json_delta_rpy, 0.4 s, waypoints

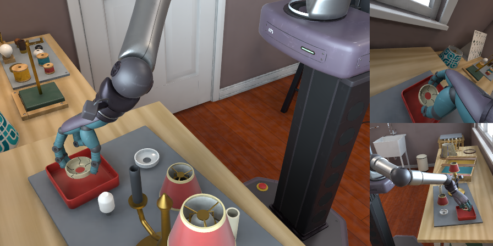R 646 -38 71, 19 17 -97, 65 -76 -1, 54, tips 15 10 124, 24 79 125, 7 78 125, -10 42 59, -21 41 53. Base. Camera 732 566 608, -40 -69 -60, -87 50 0

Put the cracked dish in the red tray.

{"arm": {"position": {"x": -0.7, "y": 1.1, "z": -33.8}, "rotation": {"roll": -0.6, "pitch": 0.8, "yaw": 0.0}, "grip": 0.41, "thumb": {"thumb_x": 0.3, "thumb_y": 7.1, "thumb_z": -0.7}, "index": {"index_x": -0.3, "index_y": -2.9, "index_z": -0.3}, "middle": {"middle_x": -0.5, "middle_y": -2.7, "middle_z": -0.5}, "ring": {"ring_x": -0.3, "ring_y": 0.3, "ring_z": -0.3}, "little": {"little_x": 0.5, "little_y": -0.1, "little_z": -0.1}}, "base": {"forward": -0.5, "left": -0.1, "turn_left": 0.0}}
